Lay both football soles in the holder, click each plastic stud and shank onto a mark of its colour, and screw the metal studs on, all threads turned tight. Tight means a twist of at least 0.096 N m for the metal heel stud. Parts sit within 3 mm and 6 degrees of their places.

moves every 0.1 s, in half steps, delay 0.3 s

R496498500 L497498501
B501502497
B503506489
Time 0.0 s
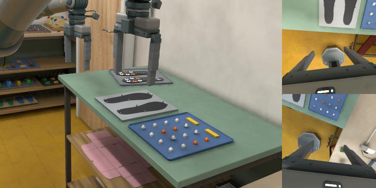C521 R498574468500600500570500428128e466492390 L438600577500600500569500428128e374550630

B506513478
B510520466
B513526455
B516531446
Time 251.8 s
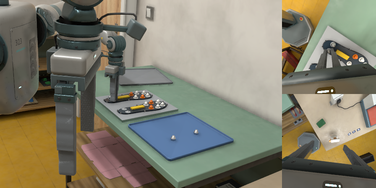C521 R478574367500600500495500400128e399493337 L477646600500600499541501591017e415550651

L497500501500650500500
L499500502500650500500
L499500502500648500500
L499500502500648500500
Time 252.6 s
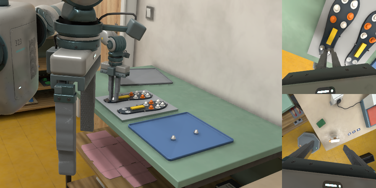C521 R477574367500600500495500400128e399493337 L476646600499600500586501449017e415551651

L499502502501646498500
L500502500500630500500
L500500500500606500500
L500500500500568500500
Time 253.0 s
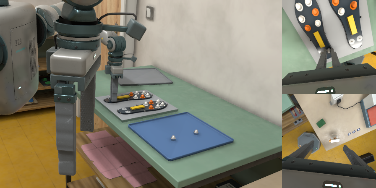C521 R477574367500600500495500400128e399493337 L476646600499600500519501402017e415551651

hold
L499500502501516498500
hold
hold
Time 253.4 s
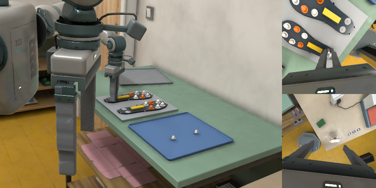C521 R478574367500600500495500400128e399493337 L476646600500600500465500406018e415551651

hold
L499500502500502500510
L499500502500502500505
hold
L498500499
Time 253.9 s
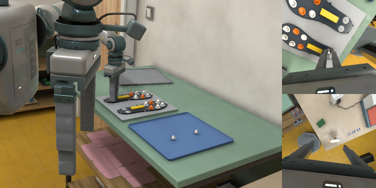C521 R477574367500600500495500400128e399493337 L477646600500600501462501408018e415550651

L498490499
L498470499
L510454483500484500500
L536452451500448500500
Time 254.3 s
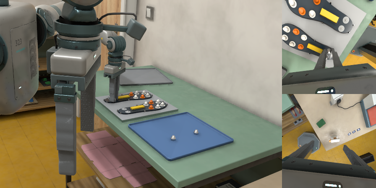C521 R478574367500600500495500400128e399493337 L477646600500600501461501408023e415550651

L561466417500414500500e589610488
L579482398500392500500
L586492390500382500506
L588496387500378500500
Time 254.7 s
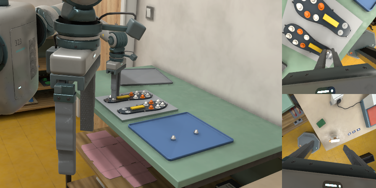C521 R477573367500600500495500400128e399493337 L479640596500600500475500403023e416552651

L583496387500378500500
L582496388500380500500
L582498388500380500500e636566411
L582500388500380500500e630532414
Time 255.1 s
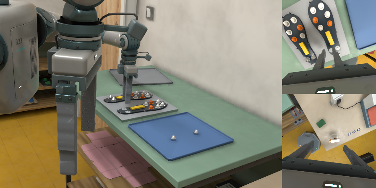C521 R478574367500600500495500400128e399492337 L494638579499600500539500408029e437574645

L584498389501380498500e626502417
L583498391501380498500e617498413
L583496391501380498500e610488412
L583498391499380497500e603492405
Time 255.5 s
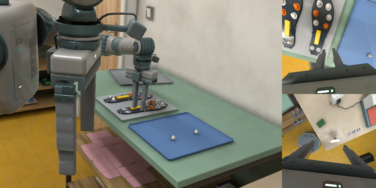C521 R478574367500600500495500400128e399492337 L508638561498600500588501453029e459587632

L583498391499380497500e597484404
L583500391499382497500e588494399
L583508391499382497500e579508391
L583524391498380499500e569524383
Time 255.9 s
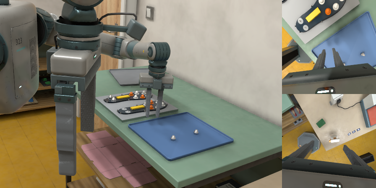C521 R478574367500600500495500400128e399492337 L522638543499600500598501519029e478586617

L571532407498398499500
L545526440499432497500
hold
L503504495
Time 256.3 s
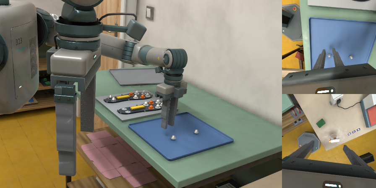C521 R478574367500600500495500400128e399492337 L536640525499600500565501576029e492586600

hold
L499498502
L499500502
L499512502
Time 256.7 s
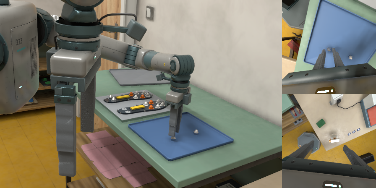C521 R478574367500600500495500400128e399493337 L540643519500600500547500588029e496589591

L498528503
L498534503
L498530503
L499518502
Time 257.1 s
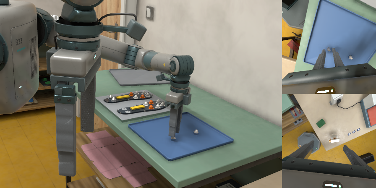C521 R478574367500600500495500400128e399493337 L540644519500600500548500588029e496589591

L497510501500500500470
hold
hold
hold
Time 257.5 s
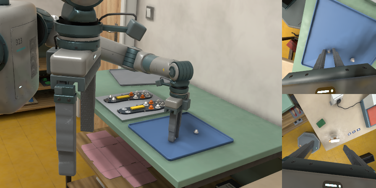C521 R478574367500600500495500400128e399493337 L540649520500600500548500588029e495591591

hold
L499496502
L499492502
L499476502
L494460506500496500500
L473446530500470500500e495464536
L446440563499438502500e474460571
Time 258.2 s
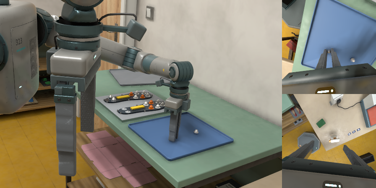C521 R478574367500600500495500400128e399493337 L540649519500600500548500588017e495592591

L425452591500412500500e452470597
L414472602499400502500
L410490605499396502500
L412498606499394502500
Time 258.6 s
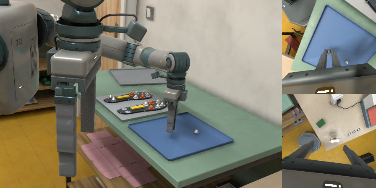C521 R478574367500600501495501400128e399493337 L536640525501600500529500596017e494587596

L412500606499394502500
L411500603501394503500
L411498603501394503500
L411498603501394503500
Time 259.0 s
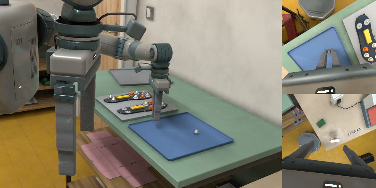C521 R478574367500600500495500400128e399493337 L522638542501600499471501596017e482586613

L413498604502394501500
L411502603500394500500
L411508603500394500500
L413512600499398502500
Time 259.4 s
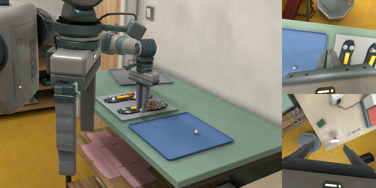C521 R478574367500600500495500400128e399493337 L507638558501600499422501563017e465584629

L436512573501426503500
L464506541501458503500
hold
hold
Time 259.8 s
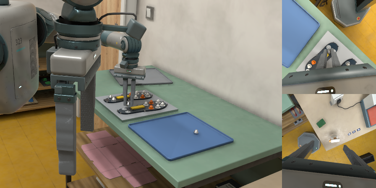C521 R477573367500600500495500400128e399493337 L493640575501600500400501509017e444577642

hold
hold
L497500501
L497508501
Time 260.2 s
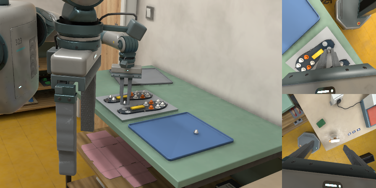C521 R478574367500600500495500400128e399493337 L491640578500600500400500497017e438573645

L497518501
L498522499
L498520499
L498516499
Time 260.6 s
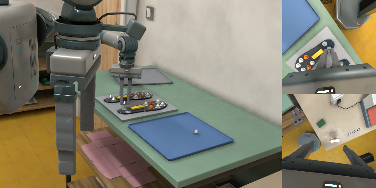C521 R477573367500600500495500400128e399493337 L490641578500600500400500497017e438573645

L497514501
hold
L497506501501508498500
L500504500500546500500
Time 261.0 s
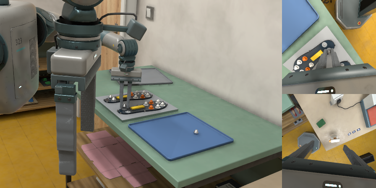C521 R478574367500600500495500400128e399493337 L490644578500600500400500497017e438574645

L500504500500592500500
L500504500500628500500
L500504500498644499500
L500504500498648499500
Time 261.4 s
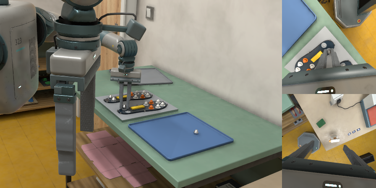C521 R477574367500600500495500400128e399493337 L490645578500600500400500509017e438575645

L498504499498650499500
L498504499500650500500
L498504499500652500500
L498504499500652500500e504492500
